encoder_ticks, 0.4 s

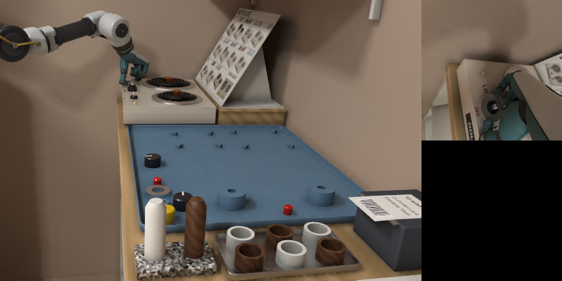R joints 44 -7 61 5 -69 -16, 661 -134 59, 0 1 -100, 95 32 0, 24, tips 16 20 107, 17 73 107, 6 45 62, -10 42 56, -22 41 51. Torso joints 423. Base. Camera -162 -1368 369, 67 68 -32, 73 -69 6
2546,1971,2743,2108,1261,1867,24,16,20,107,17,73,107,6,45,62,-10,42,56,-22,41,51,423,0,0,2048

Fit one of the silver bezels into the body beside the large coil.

2548,1971,2742,2108,1261,1867,31,15,15,108,16,79,108,6,44,64,-10,42,57,-21,41,51,423,0,0,2048
